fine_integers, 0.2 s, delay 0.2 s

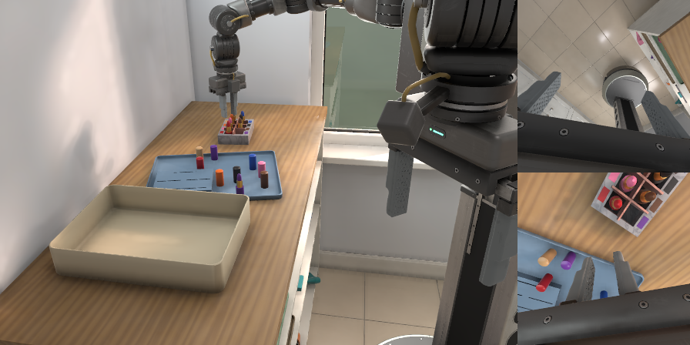R 342 -697 992, 0 -1 -100, -97 -23 0, 27. L 562 394 1260, 0 0 -100, 0 -100 0, 110. Base. Camera 868 657 1519, -37 -81 -46, -90 43 -3
34249,-69695,99170,24599,-19494,111,2681,56202,39368,125955,-31415,-5,1,11000,0,0,0

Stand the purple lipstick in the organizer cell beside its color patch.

37685,-59462,99155,24611,-19515,-12,2681,56255,39354,125940,-31419,-8,1,11000,10,-1,-2
